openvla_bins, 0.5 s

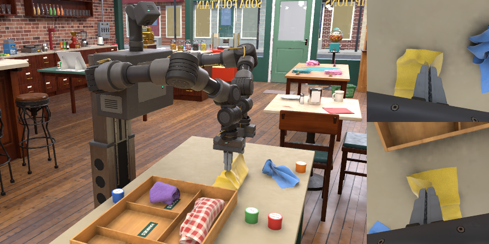R 174 176 1423, 0 96 27, -92 -10 37, 2. L 256 127 1610, 0 96 26, 92 10 -38, 2. Base. Camera 657, 0 -96 -26

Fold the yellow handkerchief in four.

105 146 143 128 128 128 9 105 146 143 128 128 128 0 128 128 128
